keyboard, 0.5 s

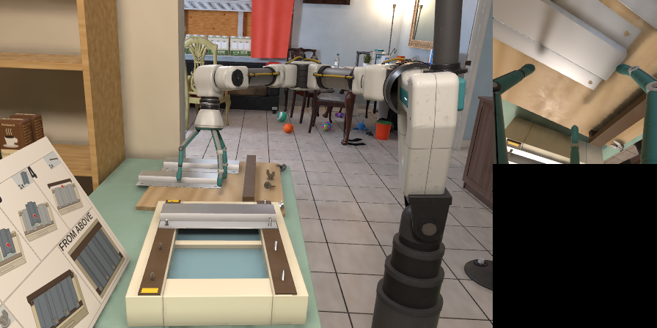R -98 437 1145, 0 98 -21, 100 -1 -4, 156, tips 0 -84 199, 73 43 199, -73 42 199. Base. Camera 483, 1 32 95, 100 -4 0

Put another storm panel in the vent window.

> a83 f1 w47 i8 e1 j4 x1 index 0 1 0
